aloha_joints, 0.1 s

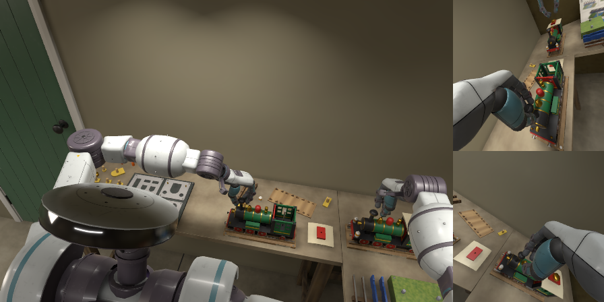R joints 72 101 -42 100 96 -55 3, 601 -683 257, 0 -1 -100, 100 0 0, 16, tips 21 40 153, 34 76 155, 9 76 155. L joints 118 24 -90 116 63 -62 49, 601 -178 180, 1 -1 -100, -64 77 -2, 22, tips 21 -37 153, 34 -79 155, 9 -80 155. Torso joints 443. Base. Camera -212 -284 1115, 75 15 -64, 21 -98 1
[2.057, 0.413, -1.579, 2.027, 1.097, -1.090, 0.863, 0.19, 0.021, -0.037, 0.153, 0.034, -0.079, 0.155, 0.009, -0.080, 0.155, 1.253, 1.758, -0.737, 1.741, 1.672, -0.961, 0.056, 0.13, 0.021, 0.040, 0.153, 0.034, 0.076, 0.155, 0.009, 0.076, 0.155, 0.443, 0.000, 0.000, 0.000]

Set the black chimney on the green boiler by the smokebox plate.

[2.056, 0.413, -1.579, 2.027, 1.096, -1.090, 0.863, 0.06, 0.021, -0.042, 0.152, 0.034, -0.077, 0.154, 0.009, -0.077, 0.154, 1.253, 1.758, -0.737, 1.742, 1.672, -0.961, 0.056, 0.14, 0.021, 0.039, 0.153, 0.034, 0.076, 0.155, 0.009, 0.076, 0.155, 0.443, 0.000, 0.000, 0.000]
